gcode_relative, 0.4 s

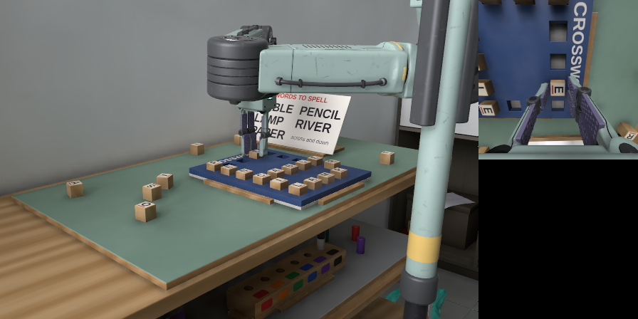R 626 178 57, 0 0 -100, 91 41 0, 33. Base. Camera -401 637 335, 89 -36 -27, -38 -93 -1

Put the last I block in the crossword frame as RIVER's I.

G91 G1 X43.7 Y28.1 Z23.6 A0.1 B0.0 C1.5 S40.1
